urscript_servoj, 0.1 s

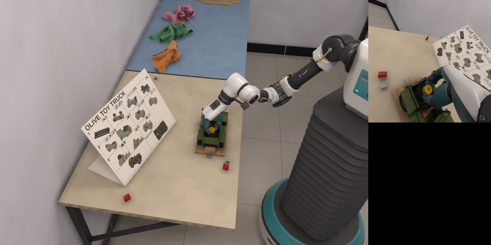R joints 18 26 115 17 -91 20, 496 -354 891, 0 0 -100, 98 -20 0, 20, tips 15 29 124, 24 64 125, 6 64 125, -10 40 66, -21 39 59. Torso joints 311. Base. Camera 1146 373 1877, -41 -59 -70, -82 58 -1
servoj([0.3061, 0.4624, 2.0015, 0.3049, -1.5906, 0.3453])
rq_move(201)
set_thumb([0.015, 0.029, 0.124])
set_index([0.024, 0.064, 0.125])
set_middle([0.006, 0.064, 0.125])
set_ring([-0.010, 0.040, 0.066])
set_little([-0.021, 0.039, 0.059])
set_torso([0.311])
set_base([0.000, 0.000, 0.0000])

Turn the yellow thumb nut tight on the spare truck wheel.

servoj([0.3623, 0.2944, 1.9517, -0.0232, -1.6866, 0.5075])
rq_move(246)
set_thumb([0.017, 0.047, 0.118])
set_index([0.023, 0.055, 0.122])
set_middle([0.006, 0.056, 0.122])
set_ring([-0.010, 0.040, 0.063])
set_little([-0.020, 0.039, 0.056])
set_base([0.000, 0.000, -0.0005])
